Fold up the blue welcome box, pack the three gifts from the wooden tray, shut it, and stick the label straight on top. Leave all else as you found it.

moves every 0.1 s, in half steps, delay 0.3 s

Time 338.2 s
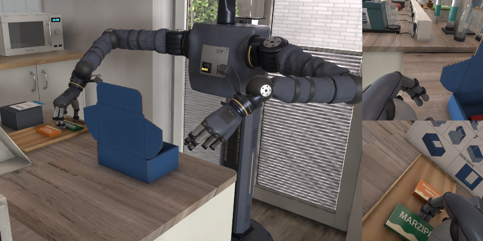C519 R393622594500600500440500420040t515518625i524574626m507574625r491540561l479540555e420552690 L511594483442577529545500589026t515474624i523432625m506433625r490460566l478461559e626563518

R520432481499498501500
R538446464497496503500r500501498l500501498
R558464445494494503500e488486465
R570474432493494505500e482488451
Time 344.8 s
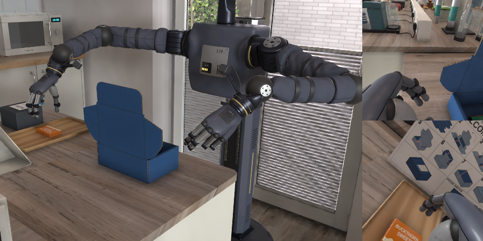C519 R379605575501600500442501418074t515502625i524592626m506592626r490540566l479539560e415547672 L511594483442577529545500589026t515474624i523432625m506433625r490460566l478461559e626563518

hold
R500528503
R500556503
R500566503
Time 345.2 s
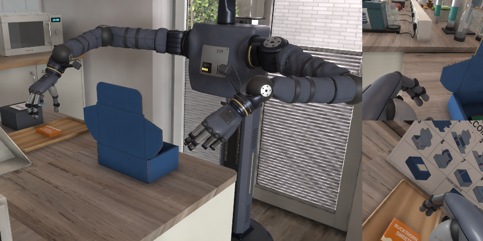C519 R379605574500600500442500418074t515502625i524592626m506592626r490540566l479539560e415547671 L511594483442577529545500589026t515474624i523432625m506433625r490460566l478461559e626563518

R500560500
R500548500
R501536501
R501518501
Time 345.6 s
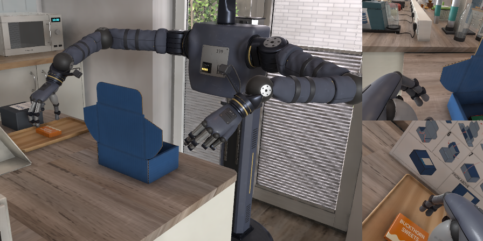C519 R379616575500600500442500418074t515502625i524592626m506592626r490540566l479539560e414551670 L511594483442577529545500589026t515474624i523432625m506433625r490460566l478461559e626563518

hold
R500500500
Rt500503500i499497500m500496500
Rt500511500i499489500m500488500
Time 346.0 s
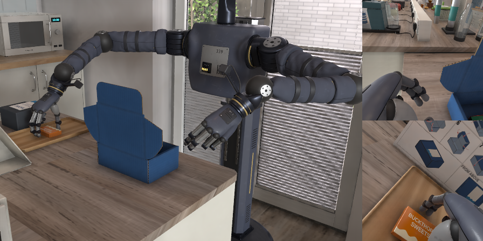C519 R379622575500600500442500418074t515502625i524592626m506592626r490540566l479539560e414553670 L511594483442577529545500589026t515474624i523432625m506433625r490460566l478461559e626563518

Rm500488500
Rt500510500i500490500m500488500
Rt500509500i500490500m500494500
Rt500508500i500495500m500494500
Rt500500499i500499499m500498499
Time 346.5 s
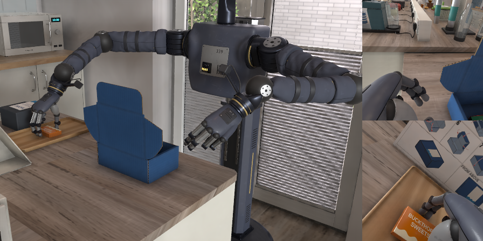C519 R379622575500600500442500418054t515512625i523582626m506580626r490540566l479539560e414553670 L511594483442577529545500589026t515474624i523432625m506433625r490460566l478461559e626563518

Rt501506499i500497499m500496498r500500498l500500498
Rt501512498i500494499m500493498r500500497l500500497
Rt501515498l501500497
Rt501516498i499493499m499492498r500500497l501500497
Ri499492499m499491498r500500497
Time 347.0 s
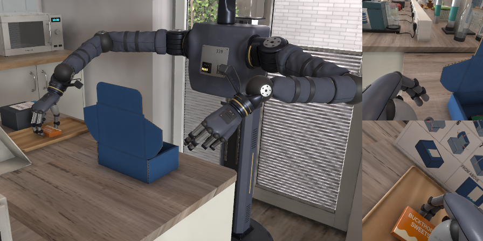C519 R379622575500600500442500418048t515513624i524577625m507576625r490540565l479539558e414553670 L511594483442577529545500589026t515474624i523432625m506433625r490460566l478461559e626563518

Rl500500497
Rr500500497
hold
R500494500t501515498r500500497l500501498
